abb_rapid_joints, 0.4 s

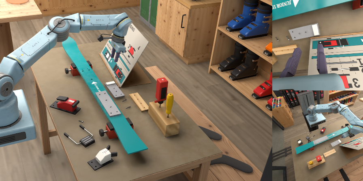R joints 143 -70 113 50 -77 -127 -144, 666 193 180, -26 0 -97, -1 100 0, 40. Torso joints 569. Base. Camera 36 -1384 1069, 37 75 -55, 91 -41 5
MoveAbsJ [142.9,-69.9,112.8,50.0,-77.1,-126.5,-143.8], vmax, fine, tool0;
g_MoveTo 40.4;
Set_torso [568.7];
Set_base [0.0,0.0,0.0];

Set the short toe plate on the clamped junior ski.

MoveAbsJ [135.9,-71.8,102.5,64.9,-76.4,-110.8,-145.6], vmax, fine, tool0;
g_MoveTo 72.0;
Set_base [0.0,-0.2,0.0];
